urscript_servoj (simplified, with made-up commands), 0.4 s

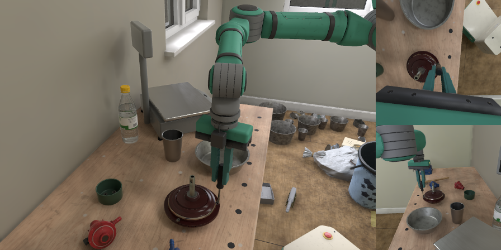R joints -51 92 -97 90 -88 83 -162, 25 632 129, 0 -1 -100, -83 -56 0, 17. Camera -455 1011 637, 75 -43 -50, -50 -87 1
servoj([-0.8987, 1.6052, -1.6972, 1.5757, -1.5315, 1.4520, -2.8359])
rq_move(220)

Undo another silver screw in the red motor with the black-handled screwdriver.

servoj([-0.8973, 1.6109, -1.6956, 1.5800, -1.5336, 1.4511, -2.7878])
rq_move(239)
